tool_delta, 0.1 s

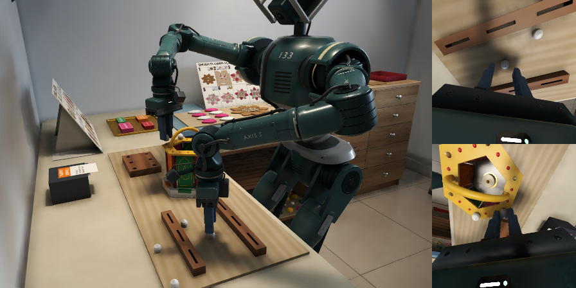R -158 331 1005, 0 100 0, -58 0 -81, 16. L -19 461 717, 1 100 0, 10 0 99, 38. Base. Camera 1294, 0 34 94, 100 1 0

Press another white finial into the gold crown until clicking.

R500500501500500500484 L500500500
